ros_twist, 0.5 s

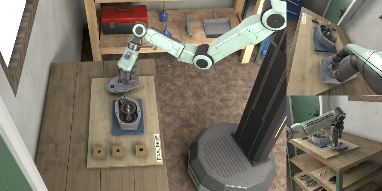R 610 -305 70, 0 0 -100, 84 54 0, 23, tips 18 36 148, 31 77 150, 8 80 150, -14 50 69. Camera 1005 838 1371, -24 -59 -77, -93 38 0

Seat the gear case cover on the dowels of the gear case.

twist: {linear: {x: 0.007, y: 0.015, z: 0.140}, angular: {x: -0.05, y: -0.02, z: -0.68}}
gripper: {position: 0.008}
thumb: {thumb_x: 0.001, thumb_y: 0.000, thumb_z: 0.002}
index: {index_x: 0.000, index_y: 0.000, index_z: 0.000}
middle: {middle_x: 0.000, middle_y: 0.000, middle_z: 0.000}
ring: {ring_x: 0.000, ring_y: 0.002, ring_z: -0.003}
